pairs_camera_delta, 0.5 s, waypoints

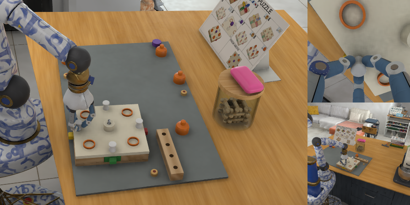R -240 68 1555, -9 76 64, 66 53 -53, 14, tips 0 -15 147, 12 7 147, -14 8 146. Base. Camera 1152, 9 -76 -64

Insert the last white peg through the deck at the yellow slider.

position x=-1 y=+6 z=+6 grip=-14 thumb thumb_x=+0 thumb_y=+9 thumb_z=-4 index index_x=-11 index_y=-8 index_z=-6 middle middle_x=+10 middle_y=-6 middle_z=-5 | base forward=+0 left=+0 turn_left=+0.0
